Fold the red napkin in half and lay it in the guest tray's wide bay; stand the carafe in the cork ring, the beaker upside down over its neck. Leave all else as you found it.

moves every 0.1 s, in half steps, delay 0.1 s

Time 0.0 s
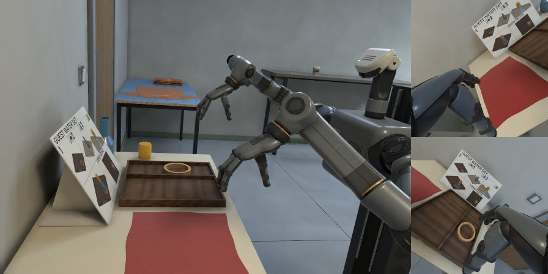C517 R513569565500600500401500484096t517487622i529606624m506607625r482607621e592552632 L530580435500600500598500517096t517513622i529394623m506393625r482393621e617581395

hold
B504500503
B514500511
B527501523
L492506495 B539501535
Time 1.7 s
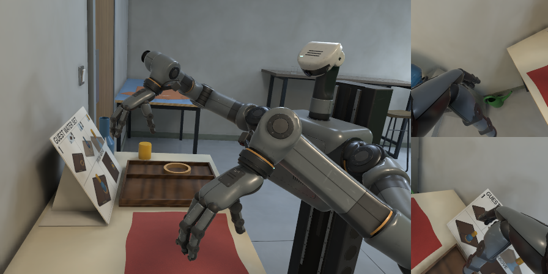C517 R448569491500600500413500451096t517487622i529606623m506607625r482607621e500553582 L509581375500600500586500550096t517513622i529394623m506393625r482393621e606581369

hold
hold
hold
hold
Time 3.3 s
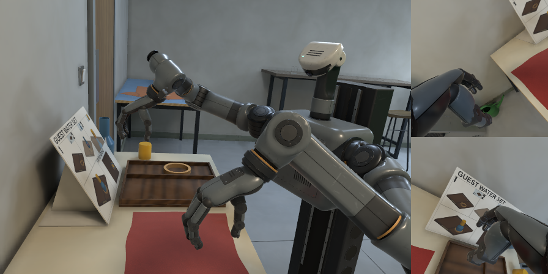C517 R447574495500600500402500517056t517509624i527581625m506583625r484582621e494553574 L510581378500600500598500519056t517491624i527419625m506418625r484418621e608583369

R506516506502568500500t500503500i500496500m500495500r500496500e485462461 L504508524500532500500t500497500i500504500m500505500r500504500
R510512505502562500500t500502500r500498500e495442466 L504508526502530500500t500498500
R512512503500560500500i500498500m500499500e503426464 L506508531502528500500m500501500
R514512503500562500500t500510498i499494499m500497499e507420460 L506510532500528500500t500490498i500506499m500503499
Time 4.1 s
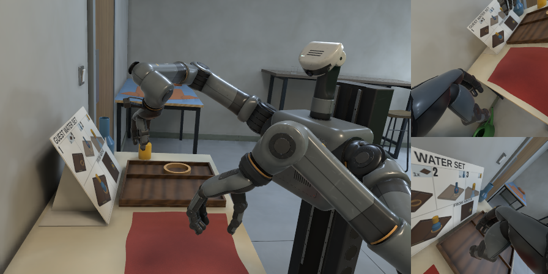C517 R452580496500600500454500589039t517519623i526574625m506575624r485576621e492530556 L512585391500600500597500475040t517481623i526426625m506425625r485424621e608587371

R525514490500572500500e504468446 L507512543502534500500
R527514486500572500500e502480450 L505512542500534500500
R527516482500570500500e497492456 L505512542500534500500
R528518476500570500500e493504463 L507512543500534500500
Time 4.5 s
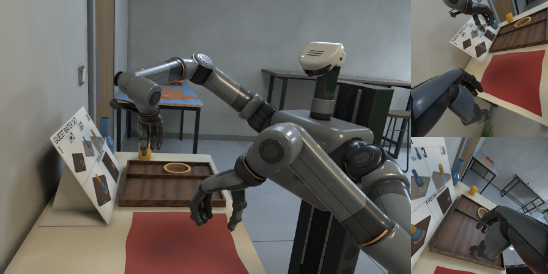C517 R459584493500600500514500599041t517518624i526576625m506576625r485576621e494522545 L513588401500600500585500448042t517482623i526425625m506424625r485424621e605590372

R526518472500570500500e488514471 L507512543500534500500
R526518468500570498500e486520479 L505512540500534500500
R525520466498572498500e485524485 L505514542502534500500
R523522462498572500500e487522491 L507514543502534500500
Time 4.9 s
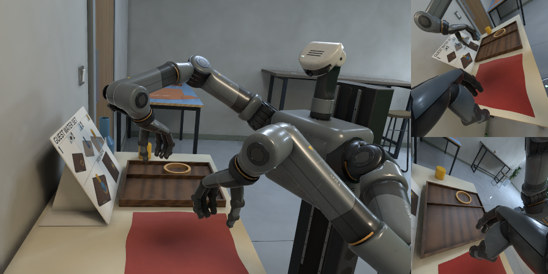C517 R464587486500600501563500578041t517518624i526576625m506576625r485576621e492524538 L515591411500600500569500427042t517482623i526425625m506424625r485424621e601592373

R521524457498570500500 L507516543500532500500
R517522455498570500500 L507516541500532500500
R515524453498572500500 L507518543500532498500
R512526451498572500500 L505518542500530500500
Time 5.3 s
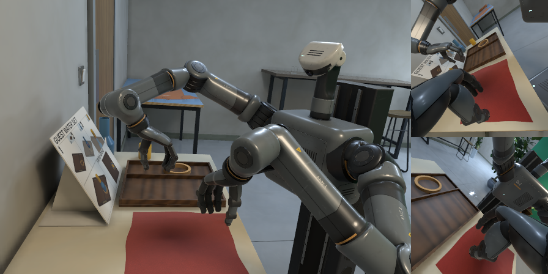C517 R469592477499600501594500534041t517518624i526576625m506576625r485576621e489528536 L516595420500600500549500413042t517482623i526425625m506424625r485424621e597594375

R508528450498570500500 L505520542500530500500
R504528450498570500500 L507520541500528500500
R500528448496570500500 L507522541500526500500
R496532450496572500500 L507524543500522500500
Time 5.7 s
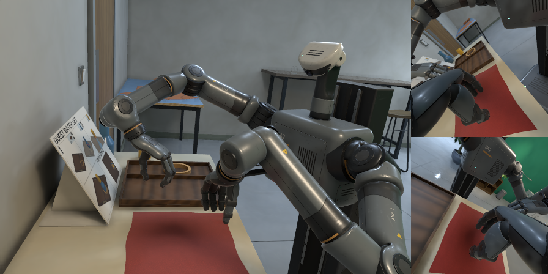C517 R470596467500600502599500487041t517518624i526576625m506576625r485576621e488532538 L517598428500600500531500405042t517482623i526425625m506424625r485424621e592596377

R492534449498572502500 L507526543502518500500
R487536453498572502500 L507528543502514500500
R485536453498570502500 L507532543500510500500
R481538455498570502500e501500510 L505534540500506500500
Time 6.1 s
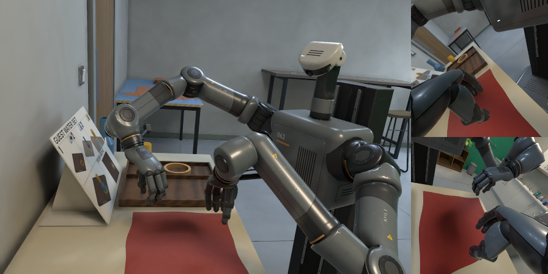C517 R468604455501600502573501432041t517518624i526576625m506576625r485576621e487534540 L518605438500600500515500401042t517482623i526425625m506424625r485424621e589599379

R479538458498568502500e502496504 L505532540
R479534462498564502500e502496502 L505530536
R482532469498554504500e502496496 L506526532
R488526475498542504500e502494494 L504520526
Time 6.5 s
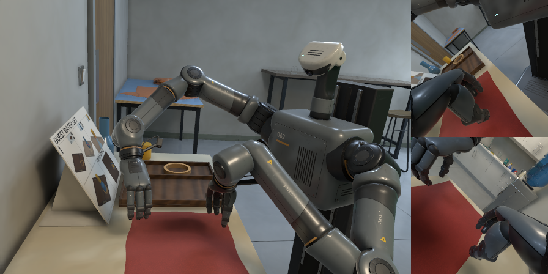C517 R463612446501600502532501405041t517518624i526576625m506576625r485576621e487533540 L519612447500600500514500401042t517482623i526425625m506424625r485424621e588603382

R491518481498530502500e502494494 L503514516
R495510490498516502500 L501508508
L502504504
hold
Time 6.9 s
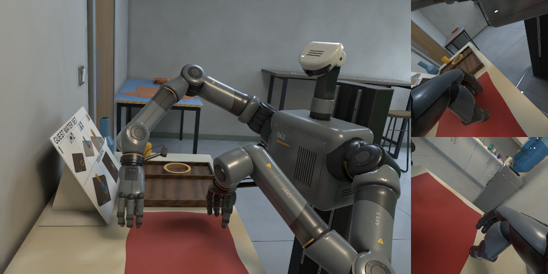C517 R461615442500600501513501401041t517518624i526576625m506576625r485576621e488532538 L520615450500600500514500401042t517482623i526425625m506424625r485424621e588605383

hold
R504518500500500500500 L498518502
R506538500 L498538504
R506548502 L498548504
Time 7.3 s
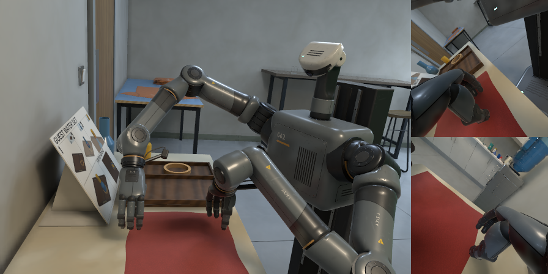C517 R462618442500600501513501401041t517518624i526576625m506576625r485576621e488533539 L520618451500600500514500401042t517482623i526425625m506424625r485424621e588605383

R504546502 L498550504
R502542502 L498546502
R502538500 L500538500
R502530500 L500528500
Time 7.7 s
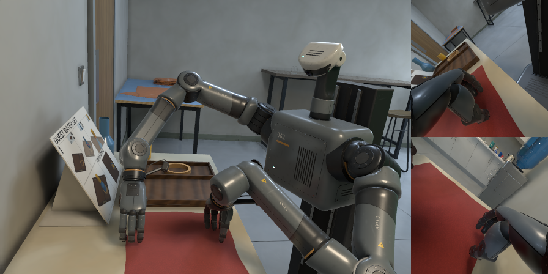C517 R462628443500600501513501401041t517518624i526576625m506576625r485576621e486538538 L519628451500600500514500401042t517482623i526425625m506424625r485424621e591609385

R502520500 L500520500
R500514502 L502514500
hold
hold
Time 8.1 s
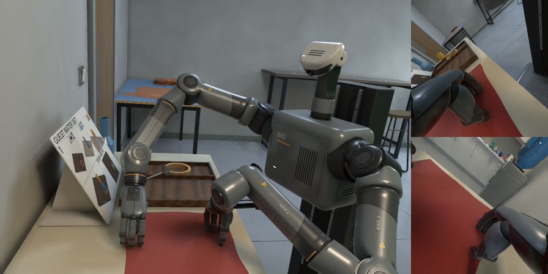C517 R463630442500600500513500401041t517518624i526575624m506575624r485576621e485540537 L519630451499600500514500401042t516483623i526425624m506424624r485424621e592609385

R500512502t500503500i500498501m500498501r500497500 L500512498t500497500i500502500m500502500r500503500
R498510502t500505500i500496500m500496500r500495500 L500510498t500495500i500504500m500505500r500505500
Rt500505500i500495500m500495500r500495500 Lr500505500
Rt500505500i499494500m500495500r500494500 Li500504500m500505500r500505500
Rt500505500m500495500r500495500 Lt501495500i500504500m500505500r500505500
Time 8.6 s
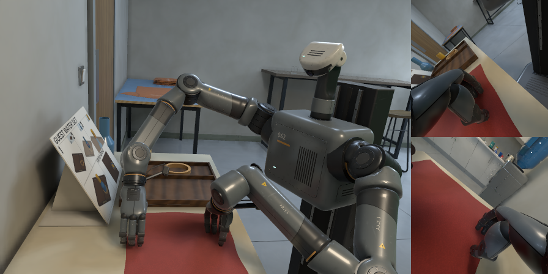C517 R463630442500600500513500401034t517521624i526572625m506571624r485571621e485540537 L520630451500600500514500401038t516482623i526428624m506429624r485428621e592609385

Rt500505500i500495500m500495500r500494500 Lr500505500
Rt500505500i499494500m500495500r500494500 Lt501494500i500504500m500505500r500505500
Rt500505500i499494500m500495500r500494500 Li500503500m500505500r500505500
Rt500506500i499494500m500495500r501494500 Lt501494500i500503500m500505500r500505500
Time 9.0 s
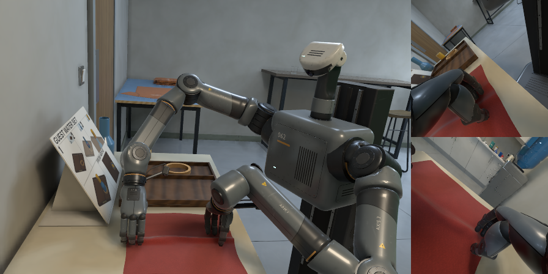C517 R463630442500600500513500401026t517524624i525567625m506566624r486565621e485540537 L520630451500600500514500401033t516482624i526431624m506433624r486434621e592609385

Rt500506500i499493500m500495500r501494500 Lt501493500i500503500m500505500r500505500
Rt500506499i499493499m500495500r501494500 Lt501492500i500503501m500505500r500505500
Rt500507499i499493499m500495500r501494500 Li500503500m500505500r500505500
Rt500506500i499494500m500495500r501494500 Lt501491499i500504500m500505500r500506500
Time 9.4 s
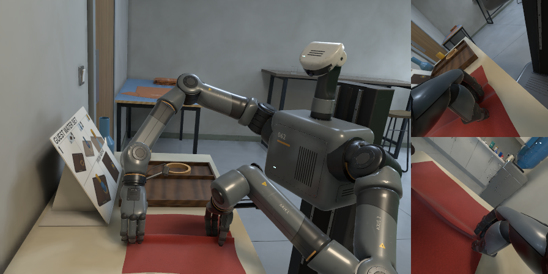C517 R463630442500600500513500401012t517531624i525559625m506559625r487557621e485540537 L520630451499600499514499401025t516479624i525436625m506440625r486441621e592609385

Ri500495500m500495500r501494499 Lt501491499i500505500m500505500r500506500
Rt500505500i499495500m500495500r501494499 Lm500505500r501506500
Rt500507500i499494500m500495500 Lt501491500i500505500m500505500r501506500
Rt500507499i499494499m500495500 Lt500493500i500505500m500505500r500505500
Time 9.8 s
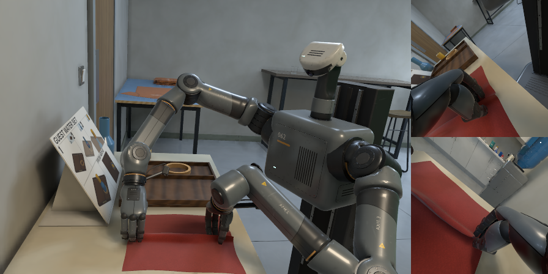C517 R463630443500600500513500401003t516534624i524554625m506554625r487550621e485540537 L520630451500600500514500401015t516474624i525440625m506445625r487447621e592609385

Rt500503499 L498510498t500493500i500505500m500505500
Rt502518493i499490496m500495497 Lt500491499i500505500m500505500
R498510502t504532486i499482492m500492495 Lt500491499i499505500
R498504502t507543477i498476488m500489493 L498504502t500490499i499506500
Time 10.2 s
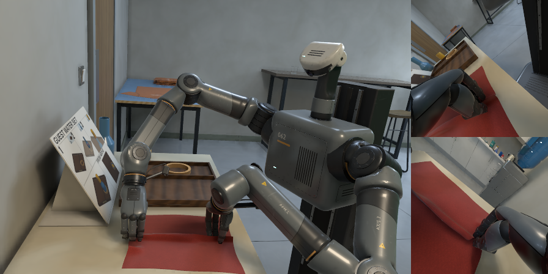C517 R463630442500600501513501401000t516536624i524550625m506550625r487548621e485540537 L520630451500600499514499401006t517470625i524445625m506451625r487452621e592609385

R498496502i498477488 L500496502t500490499i499506499
R498482502 L500482500t501491499
R500470500t506536480 L500470500t502482494i499509497m500505497
R502462500m500488494 L502462500t504468486i499517492m500511494
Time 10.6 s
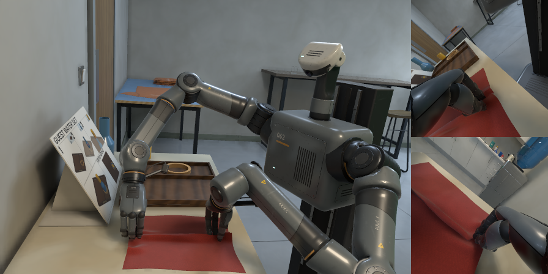C517 R462628443500600501513501401000t516543622i524548624m506550624r487548620e485539538 L519629451500600500514500401000t516466625i524450625m506450626r487452621e592609385

R502462500t508531482 L502462500500502500500t507458477i498524487m500514491
R500468500t508531481i498478488 L500468500
R500476500 L498476500
Rt504511496i499492496m500497498r500504500 L500488500
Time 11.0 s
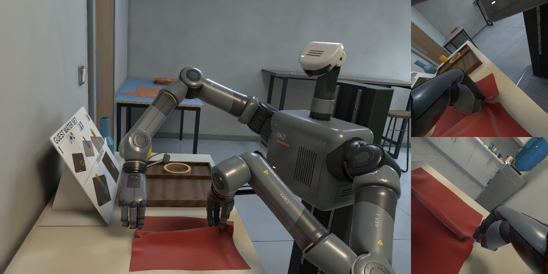C517 R462620443500600501513501401000t515547621i524549624m506549624r487548620e487535539 L519620451500600500513500401000t516463624i524450625m506451625r487452621e589606384

R500496500
Rt504513494i499490495m500496497
Rt504516492i499487494
Rt503516492i499487494
R500494502t503515492 L500492502
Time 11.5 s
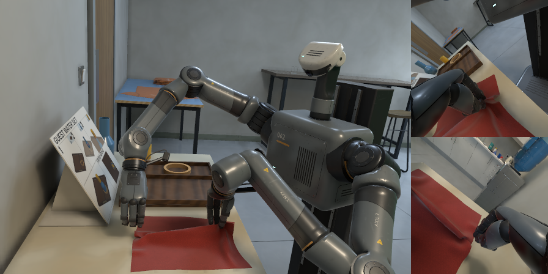C517 R462619443500600501514501401000t516546622i524552625m506550624r487551620e487534539 L519619451500600500513500401000t516462624i524450625m506451625r487452621e588606384

R500470504t502510494i499491496m500497498 L500468504
R500442506t501502498i500496499m500500499 L499442508
R499420510t500495500i500500501m500502501e516470523 L499422512500498502500
R498414522m500502501e518474533 L496416524
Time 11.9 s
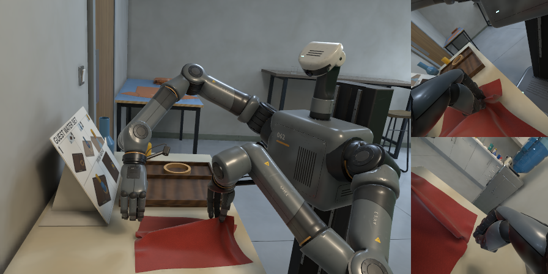C517 R462612443500600501514501401000t515546621i524552625m506550624r487552621e489530540 L519612452500600500513500401000t516462624i524450625m506451625r487452621e585603383

R493428544 L491430547
R487452565500498500500e516498561 L485452571
R482484583e511516571 L481484589500498498500
R479510591500498498500t501500500e513520569 L479508597
